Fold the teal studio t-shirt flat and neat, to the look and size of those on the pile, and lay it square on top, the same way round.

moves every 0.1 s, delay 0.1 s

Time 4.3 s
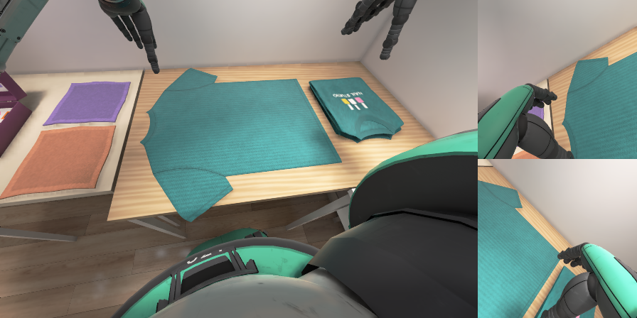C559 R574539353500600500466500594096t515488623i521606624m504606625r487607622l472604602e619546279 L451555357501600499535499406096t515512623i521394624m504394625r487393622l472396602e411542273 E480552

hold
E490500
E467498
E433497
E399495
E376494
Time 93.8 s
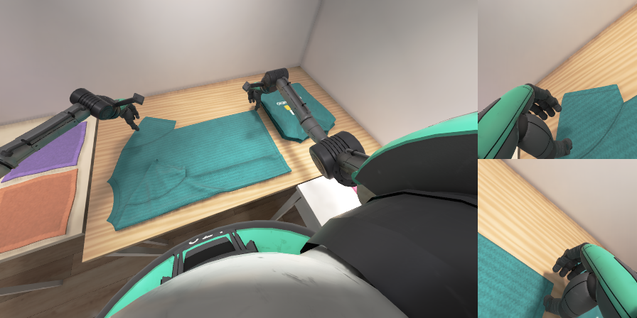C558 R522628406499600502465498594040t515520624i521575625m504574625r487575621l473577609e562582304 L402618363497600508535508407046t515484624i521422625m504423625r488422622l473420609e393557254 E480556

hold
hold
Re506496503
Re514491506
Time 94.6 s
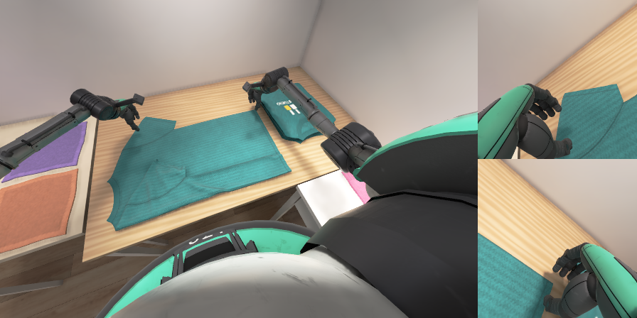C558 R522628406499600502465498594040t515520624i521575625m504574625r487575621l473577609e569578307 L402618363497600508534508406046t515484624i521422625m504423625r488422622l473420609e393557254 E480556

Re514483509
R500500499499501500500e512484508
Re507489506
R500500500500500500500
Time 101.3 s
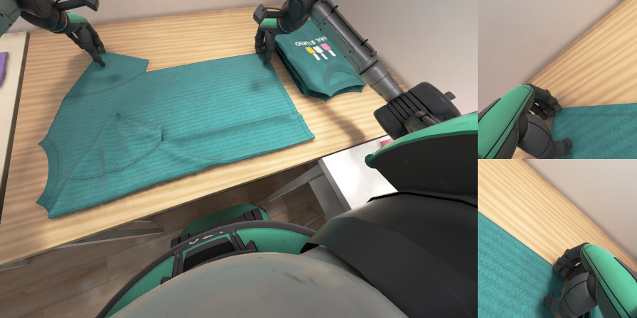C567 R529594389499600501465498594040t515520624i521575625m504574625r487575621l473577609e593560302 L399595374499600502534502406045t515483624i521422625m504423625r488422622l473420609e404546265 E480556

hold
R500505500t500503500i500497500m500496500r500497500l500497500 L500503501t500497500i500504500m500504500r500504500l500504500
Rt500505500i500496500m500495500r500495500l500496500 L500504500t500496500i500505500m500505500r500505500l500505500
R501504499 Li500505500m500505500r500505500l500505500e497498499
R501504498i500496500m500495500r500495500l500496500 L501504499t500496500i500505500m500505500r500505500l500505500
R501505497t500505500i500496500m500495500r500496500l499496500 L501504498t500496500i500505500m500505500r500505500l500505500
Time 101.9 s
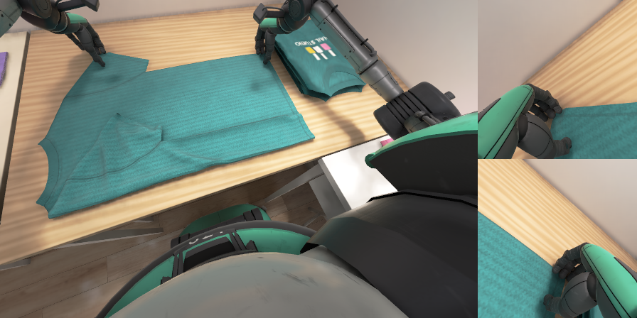C567 R529593389499600501465499594034t515522624i521571625m504570625r487571621l473574609e593560302 L399595374499600502534502406039t515482624i521427625m504427625r488426622l473424609e404546265 E480556

R501505497i500496500m500495500r500496500l499496500 L501504497i500505500m500505500r500505500l500505500
R502505497t500504500i500496500m500495500r500496500l500495500 L501504497t501496500i500505500m500505500r500505500l500505500
R502505497t500504500i500496500m500495500r500496500l500495500 L501504497t501496500i500505500m500505500r500506500l500505500
R501504497t500504500i500496500m500495500r500496500l500494500 L501504497i500505500m500505500r500505500l500505500
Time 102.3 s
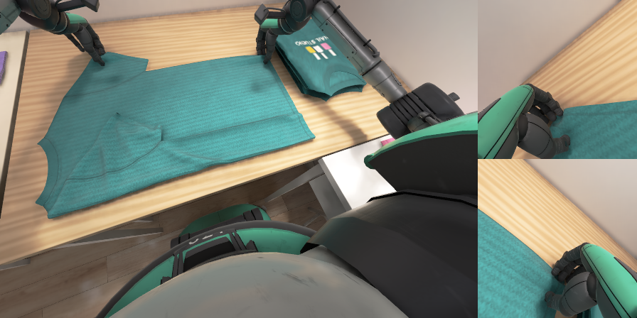C567 R530593387499600501465498594024t515526624i521567625m504564625r487566621l472569609e594560301 L400595373499600502534502406030t514477624i521432626m504433625r488432622l472430609e402545264 E480556

R501504497t500503500i500496500m500495500r500496500l500494500 L501504497t500497501i500506500m500505500r500506500l500505500
R501504497t500503500i500496500m500495500r500496500l500494500 L501504497t500497501i500506500m500505500r500506500l500505500
R502504497t500503500i500496500m500495500r500496500l500494500 L501504496t500497501i500506500m500505500r500506500l500505500
R502504496t500503500i500496500m500495500r500496500l500494500 L501504496t500495500i500506500m500505500r500506500l500505500
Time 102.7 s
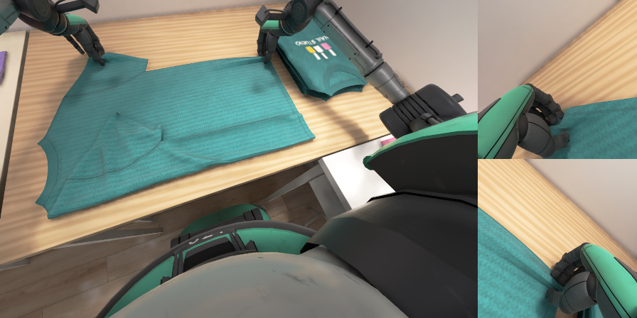C567 R530593386499600501465498594014t515531624i521562625m504558625r487561621l472562609e596559300 L400594371499600502534503406019t515473624i521438626m504439625r488439622l472437609e401546262 E480556

R502504496t500503501i500496500m500495500r500496500l500494500 L501504497t501495500i500506500m500505500r500506500l500505500
R501504497t500503501i500495500m500495500r500495500l500494500 L501504497t501495500i500507500m500505500r500506500l500505500
R501504498t499503501i500495500m500494500r500495500l500494500 L501504496t501495500i500507499m500505500r500506500l500505500
Rt499505500i500494500m500494499r500495500l500495500 Lt500495500i500508499m500505500r500506499l500505500
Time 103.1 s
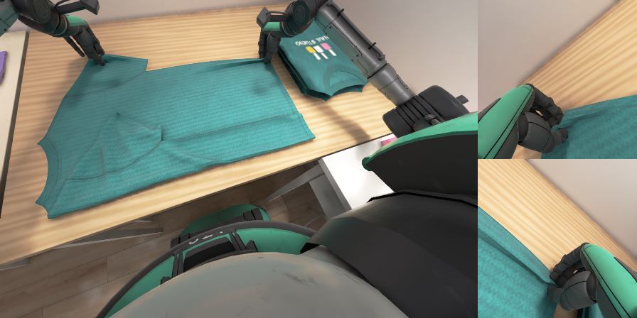C567 R531593385499600502465498594005t516536624i521558626m504554626r487556621l472554610e597559299 L401594370499600503534503406007t515467624i521444626m504445625r488447622l472443609e400546261 E480556

Rt499506500i500494500m500493499r500495500 L501504498t500495500i500507498m500506500l500505500
Rt499507499i500493499m500498499r500495500 Lt500495500m500506500l500505500
Rt500502499i500492498r500496500 L500504499t500494499
Rt500509497i500494498m500495498r500497500 Lt501493498m500503498
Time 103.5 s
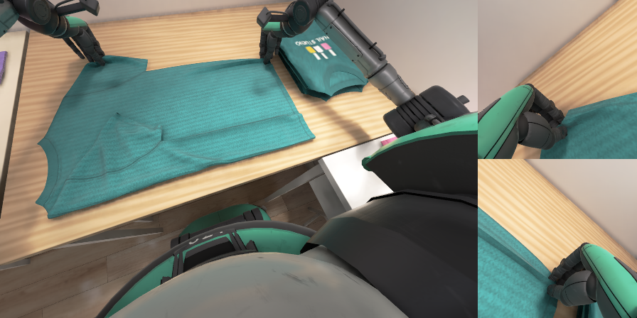C567 R531593385499600502465498594001t515537626i521554627m504551627r487550622l472549610e597559299 L401594369499600503534503406000t515464625i522449626m504450627r488452621l472449609e399546261 E480556

Rt501515495i499491497m500493497 Lt501486495i499508497m500505497l501501500
Rt501522492i498488495m501491496 Lt502480493i498512496m501507496
Rt502523492 Lt502479492
hold
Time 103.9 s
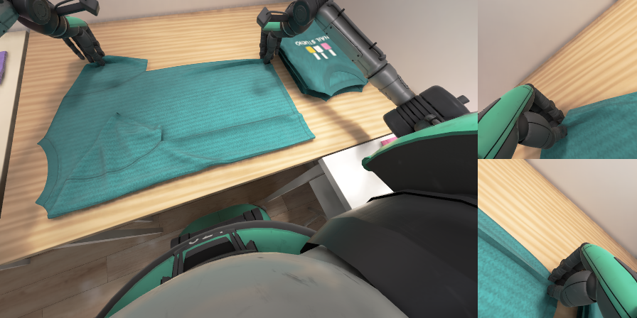C567 R531593385499600502465498594000t515537625i521553626m503551627r487547622l472549610e597559299 L401594369499600502534503406000t515463625i522449626m503450626r488452621l472451609e399546261 E480556

hold
R500502500 L500496499
R500499500 L500488499
R500496499500500500500 L500481499501500501500
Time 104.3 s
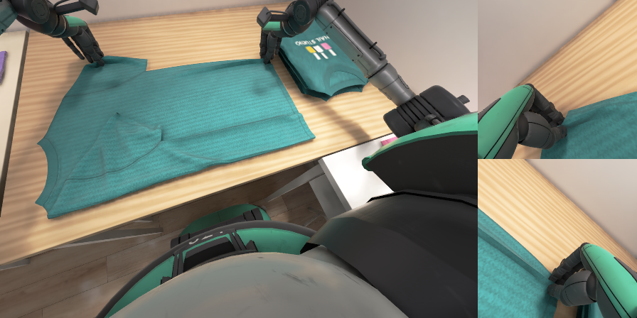C567 R531593384499600502465498594000t515538625i520554626m504551627r487547622l472549610e597559299 L401593369499600502534502406000t514464625i521450625m504451626r488452621l473451609e399546260 E480556

R501494498502500501500 L501478497502500501500
R501492497503500501500t502522492 L502477494503500501500
R501492497503500501500 L503476493503500501500
R501492497503500501500 L503475491503500501500
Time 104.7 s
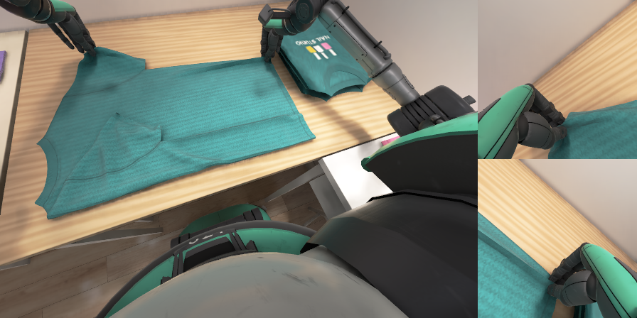C567 R531590384498600504465495594000t515538625i520554626m504552627r487547622l472549610e598558298 L401585367498600505534506406000t514464625i521450625m504451626r488452621l473451609e397544258 E480556

R502493497504500501500 L505475489504500501500
R502492496504500502500 L505475486504500501500
R502492494504500502500 L506475484504500502500e488491486
R502493494504500502500 L506475482504500502500
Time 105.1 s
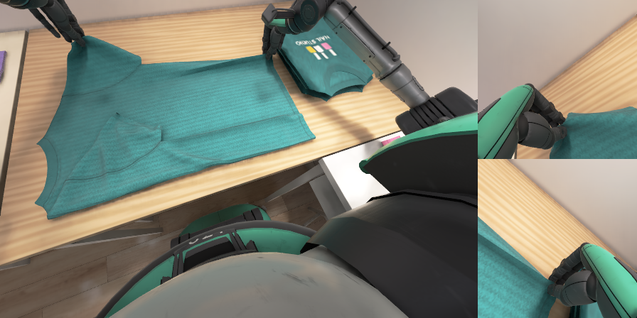C567 R532587382496599509465490593000t515538625i520554626m504552627r487547622l472549610e601557296 L403574363496599511534511407000t514464625i521450625m504451626r488452621l473451609e393542253 E480556

R503493494504500501500 L507476480504500501500
R503494493504500501500 L508480478503500501500
R502493492504500502500 L509481477503500501500
R503495492504500502500 L509483476503500501500
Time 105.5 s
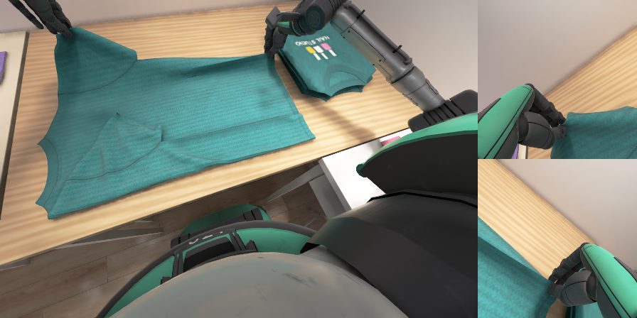C567 R533584380494599516466483592000t515538625i520554626m504552627r487547622l472549610e605555293 L406565355493598516534518408000t514464625i521450625m504451626r488452621l473451609e388539247 E480556

R503495492504500501500 L509484476504501501500
R503496492503500501500 L509487476503501501500
R503497493503500501500 L509489476503500501500
R503498493503500501500 L508492477503500501500
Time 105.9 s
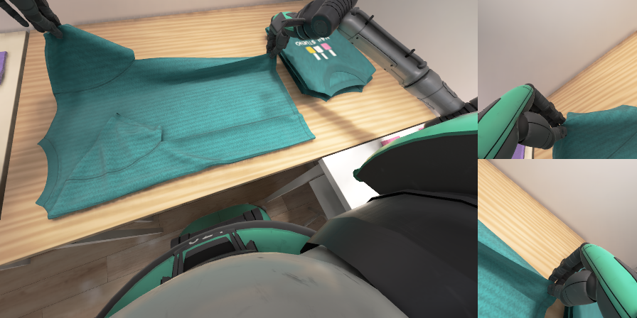C567 R534582377492598521466478591000t515538625i520554626m504552627r487547622l472549610e610553290 L410559345492597522533523409000t514464625i521450625m504451626r488452621l473451609e384538239 E480556

R503498493503500501500 L508494479503500501500
R502498494502500501500 L507495482502500501500
R501499495502500501500 L506496485501500501500e496495489
R501500497 L503498491
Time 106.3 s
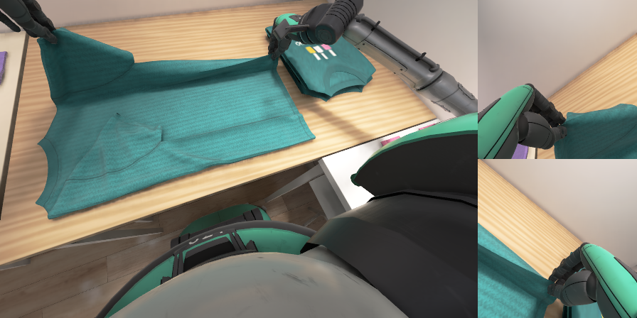C567 R535582375491597524466474591000t515538625i520554626m504552627r487547622l472549610e613549287 L413556337490596526533527410000t514464625i521450625m504451626r488452621l473451609e381538232 E480556

hold
R500500500
hold
hold
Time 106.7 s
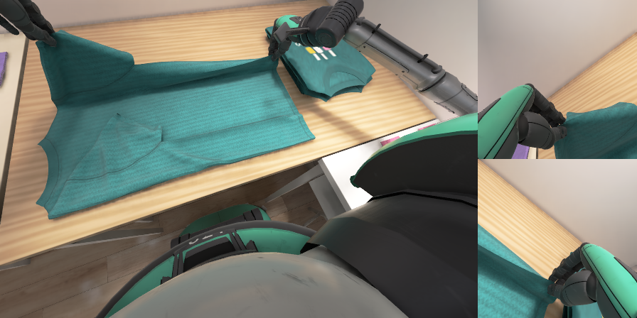C567 R535582374491596525466473590000t515538625i520554626m504552627r487547622l472549610e614549286 L413556336490596526533528410000t514464625i521450625m504451626r488452621l473451609e381537231 E480556

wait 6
L500500499
R501500500e501496500
R501501500e500495500 L500501500
Re500496498
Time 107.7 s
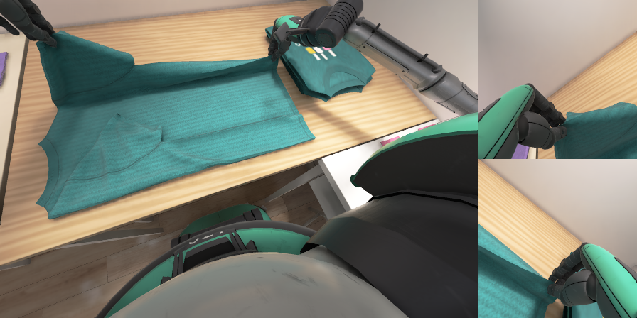C567 R535582374491596525466473590000t515538625i520554626m504552627r487547622l472549610e614548286 L413556336490596526533527410000t514464625i521450625m504451626r488452621l473451609e381537231 E480556

Re498496498 Le501492496
Re498494497 Le502490495
Re497492497 Le502488495
Re497492496 Le503487495
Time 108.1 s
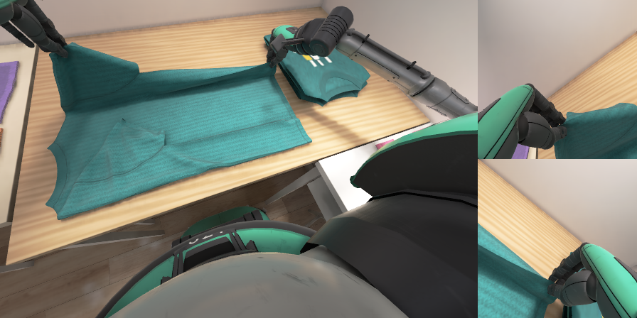C566 R534587376491596525466473590000t515538625i520554626m504552627r487547622l472549610e613551288 L412561338490596526533528410000t514464625i521450625m504451626r488452621l473451609e380539231 E480556

R500501500e496491496 Le503486494
Re495490495 L500501500e504484494
Re495489495 Le504483494
Re495489494 Le504484495
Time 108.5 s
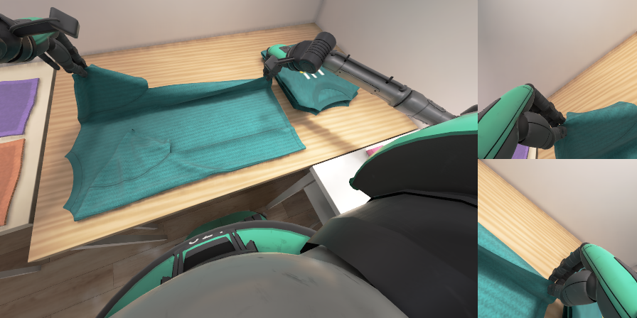C564 R532596380491596525466473590000t515538625i520554626m504552627r487547622l472549610e610557290 L411571341490596525533527410000t514464625i521450625m504451626r488452621l473451609e380542233 E480556

Re495489495 Le505484495
Re494489495 Le505484496
Re494488495 L500500500e505484496
Re494488495 L500500500e505484497
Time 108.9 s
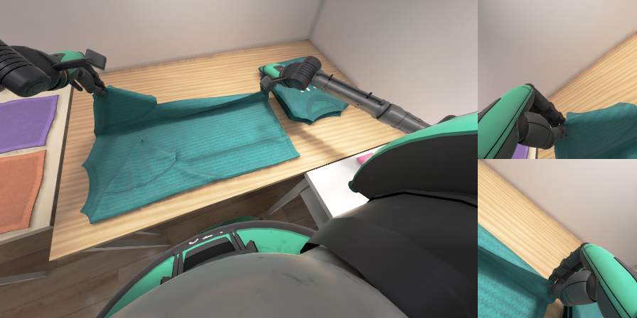C562 R531607384491596525466473590000t515538625i520554626m504552627r487547622l472549610e606562292 L409581345490596525533527410000t514464625i521450625m504451626r488452621l473451609e381546235 E480556

Re494488495 Le505483497
Re494488495 Le505484497
R500499500e493488495 Le505484498
Re493488495 L500500500e505484498
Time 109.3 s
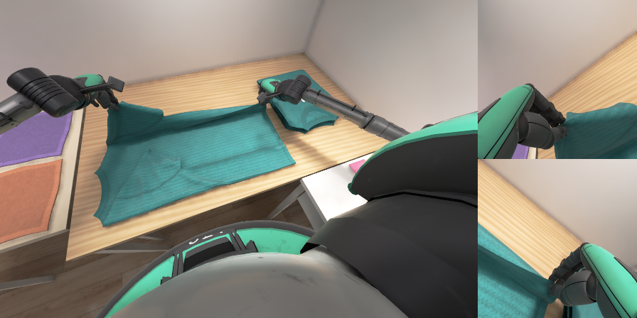C560 R529617388491596525466473590000t515538625i520554626m504552627r487547622l472549610e602567294 L408591348490596525534527410000t514464625i521450625m504451626r488452621l473451609e382549237 E480556

Re494489496 L500499500e504486498
Re495490497 Le503489499
R500500499e496493498 Le503492499
R500498500501501500500e497494498 Le502493499
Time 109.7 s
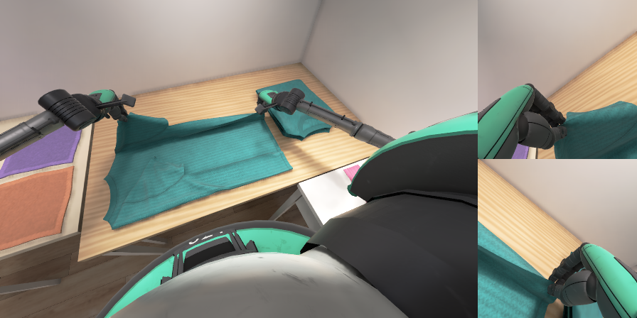C559 R528625390491596525466474590000t515538625i520554626m504552627r487547622l472549610e599571295 L407599350490596525534527410000t514464625i521450625m504451626r488452621l473451609e383552239 E480556

Re498495499
L500498500
L500498500
hold
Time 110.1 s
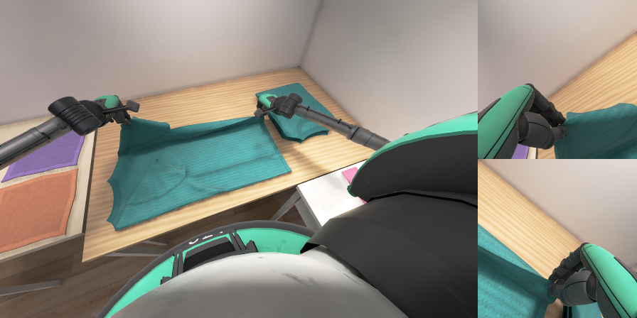C558 R528628391491596526466473590000t515538625i520554626m504552627r487547622l472549610e597572295 L407602351490596525534527410000t514464625i521450625m504451626r488452621l473451609e383552239 E480556

hold
hold
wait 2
R501498498501500501500 L502497493502500500500
R502497496503500502500 L504496487503500500500
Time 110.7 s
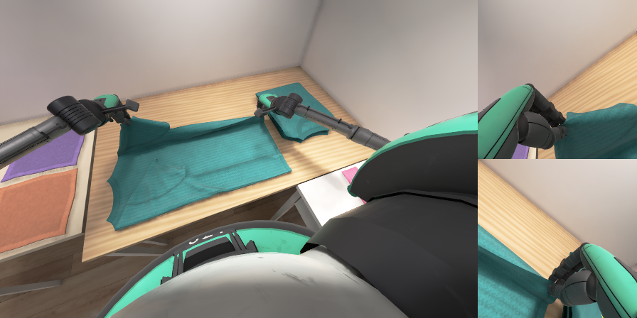C558 R528627390491596526466473590000t515538625i520554626m504552627r487547622l472549610e598571295 L407602351490596526534528410000t514464625i521450625m504451626r488452621l473451609e383552239 E480556

R503497494504500502500 L506496482504500501500
R502497493504500502500 L507497480504500501500
R503499493504500502500 L508500477505500501500
R503499493505500502500 L508502476505500502500
